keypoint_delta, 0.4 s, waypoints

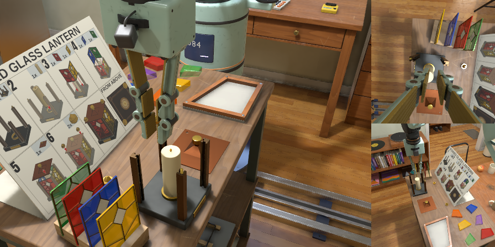R -57 405 538, 0 100 -1, -88 0 48, 20. Camera 1472, -1 60 80, 100 1 0

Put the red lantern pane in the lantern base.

R382511436499501499502501504
